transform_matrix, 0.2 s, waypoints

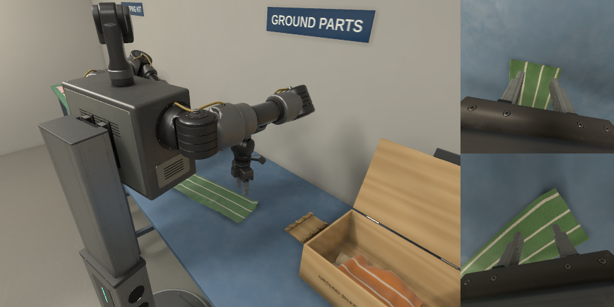R 418 -143 76, -1 0 -100, -46 -89 0, 51. L 369 234 132, 0 0 -100, 100 0 0, 45. Base. Camera -370 -711 803, 68 54 -49, 62 -79 -1
right matrix: 0.888 -0.459 -0.005 0.418 -0.459 -0.888 0.001 -0.143 -0.005 0.001 -1.000 0.076; gripper: 0.051
left matrix: 0.001 1.000 0.003 0.369 1.000 -0.001 -0.001 0.234 -0.001 0.003 -1.000 0.132; gripper: 0.045
base: 0.000 0.000 0.000

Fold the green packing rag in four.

right matrix: 0.952 -0.307 0.002 0.428 -0.307 -0.952 -0.005 -0.136 0.003 0.004 -1.000 0.069
left matrix: 0.001 1.000 0.003 0.369 1.000 -0.001 -0.001 0.233 -0.001 0.003 -1.000 0.132
